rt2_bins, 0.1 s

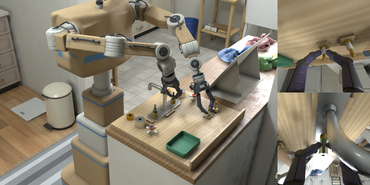R 450 68 85, -6 40 -91, -99 -14 0, 11, tips 0 -14 147, 0 13 147. L 635 99 62, 51 -15 -85, 28 96 0, 10, tips 0 14 146, 0 -13 147. Base. Camera 1218 -1111 960, -55 65 -52, 76 65 0

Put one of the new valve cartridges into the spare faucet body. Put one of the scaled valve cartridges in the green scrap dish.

0 128 129 130 128 128 128 255 128 132 125 128 123 125 128 128 128 128 128 128 255 128 126 128 128 129 127 128 128 128
